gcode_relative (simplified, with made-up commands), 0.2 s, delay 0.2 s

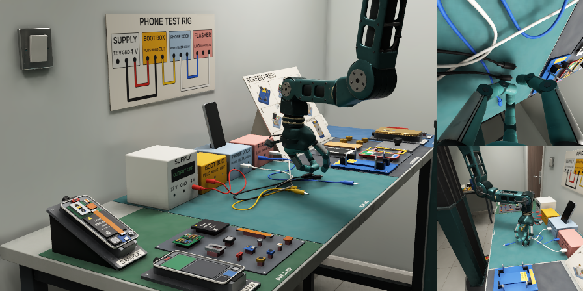R 328 -173 32, -23 -53 -82, -32 -75 57, 16, tips 0 5 142, 19 11 153, -19 11 152. Base. Camera -381 1265 454, 57 -79 -22, -81 -59 -1

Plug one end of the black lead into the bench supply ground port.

G91 G1 X-0.2 Y-0.3 Z-5.4 A0.0 B0.0 C0.0 S16.8
